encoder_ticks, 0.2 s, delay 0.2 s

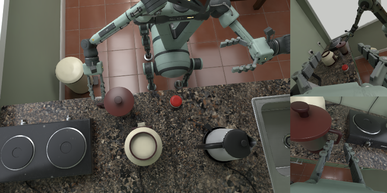R joints 152 -9 116 123 98 65 66, 505 -468 117, 82 -1 -58, -1 -100 0, 36. L joints 69 38 -11 106 -61 74 -27, 468 87 339, 9 -99 -7, -97 -7 -25, 116. Torso joints 280. Camera 785 -258 1052, -26 2 -97, 10 100 -1
3776,1945,3371,3452,3167,2783,2798,36,2830,2482,1919,3255,1354,2889,1737,116,280

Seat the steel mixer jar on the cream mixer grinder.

3725,1959,3430,3385,3223,2739,2823,36,2831,2482,1919,3254,1355,2889,1738,116,279
